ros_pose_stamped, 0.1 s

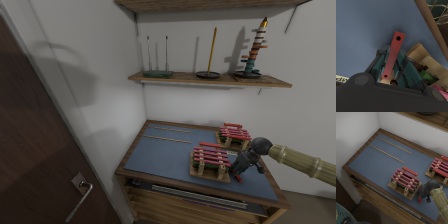R 502 -462 40, 8 24 -97, -13 96 23, 21. Base. Camera 140 -11 694, 86 -9 -51, -11 -99 0
pose: {position: {x: 0.5020, y: -0.4622, z: 0.0398}, orientation: {x: -0.058, y: 0.990, z: 0.120, w: 0.049}}
gripper: {position: 0.0215}
base: {forward: 0.0000, left: 0.0000, turn_left: 0.000}

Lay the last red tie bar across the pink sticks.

pose: {position: {x: 0.5004, y: -0.4646, z: 0.0508}, orientation: {x: -0.058, y: 0.990, z: 0.120, w: 0.049}}
gripper: {position: 0.0176}
